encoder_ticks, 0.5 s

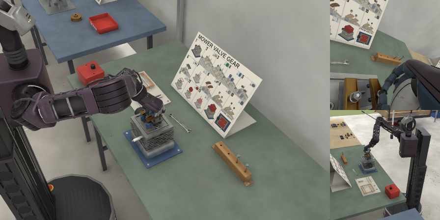R joints 122 31 -129 124 66 -74 121, 476 -114 187, 0 0 -100, 90 -43 0, 1, tips 15 29 90, 16 47 92, 6 38 53, -8 34 48, -18 35 43. Torso joints 652. Base. Camera 269 -965 1080, 20 68 -70, 96 -27 1
3440,2396,581,3458,2802,1210,3425,1,15,29,90,16,47,92,6,38,53,-8,34,48,-18,35,43,652,0,0,2048

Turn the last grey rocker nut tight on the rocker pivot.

3494,2144,456,3230,3244,1147,3791,0,14,30,89,16,45,91,6,38,53,-8,35,47,-18,34,44,651,0,0,2048
